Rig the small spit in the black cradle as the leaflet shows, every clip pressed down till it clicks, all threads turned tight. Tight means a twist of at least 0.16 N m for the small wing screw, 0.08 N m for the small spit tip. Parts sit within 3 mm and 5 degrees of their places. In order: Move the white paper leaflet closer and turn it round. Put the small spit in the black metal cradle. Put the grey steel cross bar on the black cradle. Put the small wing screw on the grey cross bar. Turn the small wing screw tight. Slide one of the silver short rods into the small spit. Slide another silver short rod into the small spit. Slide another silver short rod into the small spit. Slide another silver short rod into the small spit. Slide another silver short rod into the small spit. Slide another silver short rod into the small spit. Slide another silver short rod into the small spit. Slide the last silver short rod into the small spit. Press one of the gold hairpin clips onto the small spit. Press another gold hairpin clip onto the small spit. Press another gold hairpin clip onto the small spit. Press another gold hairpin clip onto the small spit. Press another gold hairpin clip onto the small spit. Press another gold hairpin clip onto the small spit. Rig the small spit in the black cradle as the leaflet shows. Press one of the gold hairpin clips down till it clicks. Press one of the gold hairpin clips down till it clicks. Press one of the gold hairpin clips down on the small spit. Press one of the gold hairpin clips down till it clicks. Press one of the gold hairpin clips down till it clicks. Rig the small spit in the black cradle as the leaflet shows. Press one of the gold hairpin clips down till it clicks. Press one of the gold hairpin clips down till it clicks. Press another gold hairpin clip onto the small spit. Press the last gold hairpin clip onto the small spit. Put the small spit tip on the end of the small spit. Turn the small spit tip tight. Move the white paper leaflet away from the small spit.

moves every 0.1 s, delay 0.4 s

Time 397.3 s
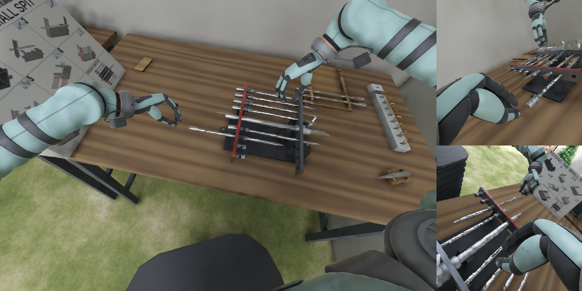C558 R555584341511598484401510497016t513525604i518554605m504554606e615543291 L476596326556582489448524418003t513468605i518453605m503453605e390574257

L512502496
L515500495
L515499495
L514498495
L514498495
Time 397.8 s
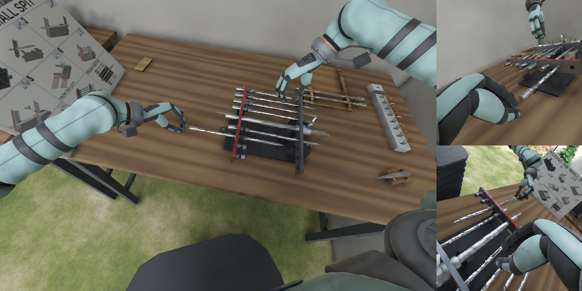C558 R555584341511598484401510497016t513525604i518554605m504554606e615543291 L479603325556582489448524418003t513468605i518453605m503453605e393578257

L512497495i500497501
L509497496
L506497497
L504498498
Li500501500
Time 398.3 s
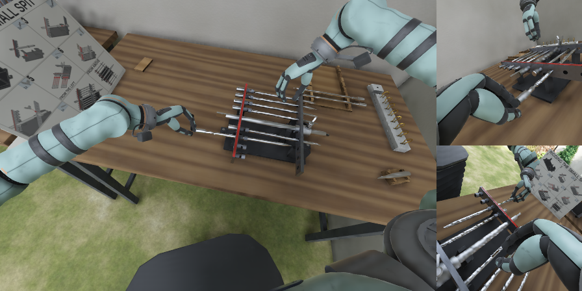C558 R555584341511598484401510497016t513525604i518554605m504554606e615543291 L487603323556582489448524418002t513468605i518455605m503453605e396579259

L500498499i500501500
hold
L498498499
hold
L498498499i500499500
